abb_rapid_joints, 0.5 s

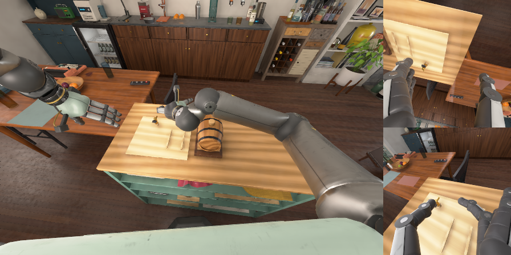R joints 66 21 -69 115 -62 -67 -136, 599 69 193, 80 33 -50, 30 -94 -15, 44, tips 0 -32 145, 23 103 129, 0 30 147, -23 99 133. L joints 132 69 -116 119 -78 12 48, 500 332 225, 26 -15 -95, 7 99 -13, 126, tips 0 76 145, 23 -74 146, 0 -74 147, -23 -74 146. Torso joints 755. Base. Camera 132 -3 606, 64 -4 -77, -6 -100 0
T_ROB_R: MoveAbsJ [66.1,21.0,-69.0,115.1,-62.2,-67.0,-136.1], vmax, fine, tool0;
T_ROB_R: g_MoveTo 44.3;
T_ROB_R: Set_thumb [0.0,-32.2,145.1];
T_ROB_R: Set_index [23.0,102.9,128.9];
T_ROB_R: Set_middle [0.0,29.8,146.7];
T_ROB_R: Set_ring [-23.0,98.7,132.7];
T_ROB_L: MoveAbsJ [131.6,69.1,-116.5,119.4,-77.5,12.3,47.7], vmax, fine, tool0;
T_ROB_L: g_MoveTo 126.1;
T_ROB_L: Set_thumb [0.0,75.9,144.9];
T_ROB_L: Set_index [23.0,-74.3,146.3];
T_ROB_L: Set_middle [0.0,-74.2,146.5];
T_ROB_L: Set_ring [-23.0,-74.3,146.2];
Set_torso [754.6];
Set_base [0.0,0.0,0.0];

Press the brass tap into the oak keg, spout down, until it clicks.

T_ROB_R: MoveAbsJ [75.8,0.0,-105.6,95.6,-35.1,-86.1,-133.8], vmax, fine, tool0;
T_ROB_R: g_MoveTo 44.0;
T_ROB_R: Set_thumb [0.0,-32.1,145.3];
T_ROB_R: Set_index [23.0,103.1,129.2];
T_ROB_R: Set_middle [0.0,29.6,146.8];
T_ROB_R: Set_ring [-23.0,102.8,128.6];
T_ROB_L: MoveAbsJ [131.6,69.0,-116.4,119.4,-77.5,12.4,47.9], vmax, fine, tool0;
T_ROB_L: Set_thumb [0.0,76.2,144.4];
T_ROB_L: Set_index [23.0,-73.9,146.5];
T_ROB_L: Set_middle [0.0,-73.2,146.4];
T_ROB_L: Set_ring [-23.0,-74.3,146.1];
Set_base [0.2,0.0,0.0];
